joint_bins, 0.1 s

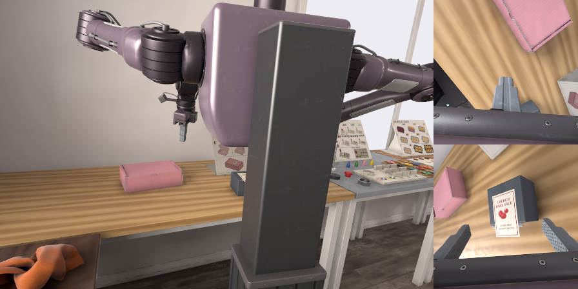R joints 112 92 -146 127 -22 -2 -58, 410 -224 967, 45 53 -72, -2 -80 -60, 110. L joints 109 42 -109 124 -77 -5 57, 430 146 1052, 24 3 -97, 89 -42 21, 0. Torso joints 816. Base. Camera -519 237 1261, 95 -23 -23, -22 -97 6

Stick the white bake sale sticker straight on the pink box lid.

128 129 128 128 128 128 127 255 128 128 128 128 128 128 129 0 128 128 128 128
